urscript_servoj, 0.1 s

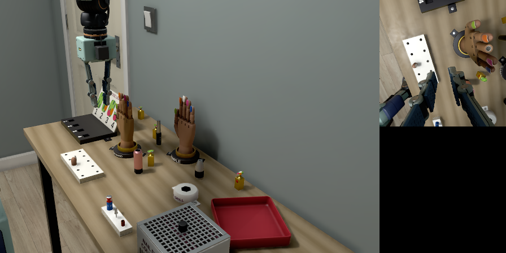R joints -59 39 -22 85 16 59 122, 435 387 209, 0 0 -100, 100 0 0, 24. Torso joints 402. Base. Camera 65 -604 575, 53 75 -40, 82 -57 3
servoj([-1.0246, 0.6730, -0.3914, 1.4861, 0.2822, 1.0319, 2.1328])
rq_move(210)
set_torso([0.402])
set_base([0.000, 0.000, 0.0000])

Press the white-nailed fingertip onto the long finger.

servoj([-1.0776, 0.6572, -0.3803, 1.6266, 0.2975, 0.9165, 2.1703])
